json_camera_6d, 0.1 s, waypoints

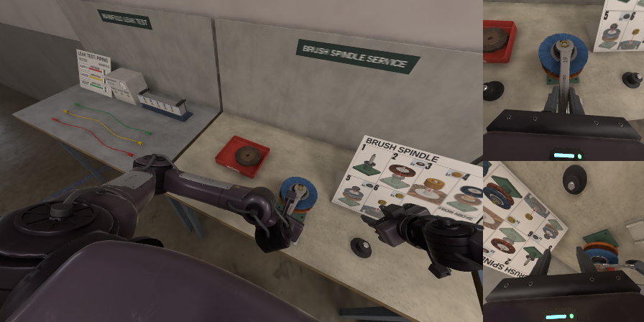R 389 155 527, 7 4 100, -87 49 5, 50. L 153 180 606, 39 6 92, 82 44 -37, 19. Base. Camera 712, 0 -65 -76
{"right": {"position": [0.389, 0.155, 0.527], "rotation": [0.487, 0.870, -0.071, -0.870, 0.491, 0.045], "gripper": 0.050}, "left": {"position": [0.153, 0.180, 0.606], "rotation": [0.421, -0.898, -0.125, 0.819, 0.436, -0.374], "gripper": 0.019}, "base": [0.000, 0.000, 0.000]}

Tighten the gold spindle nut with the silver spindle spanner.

{"right": {"position": [0.390, 0.155, 0.526], "rotation": [0.481, 0.873, -0.076, -0.874, 0.485, 0.041], "gripper": 0.050}, "left": {"position": [0.123, 0.159, 0.624], "rotation": [0.592, -0.773, -0.227, 0.598, 0.611, -0.519], "gripper": 0.000}, "base": [0.000, 0.000, 0.001]}
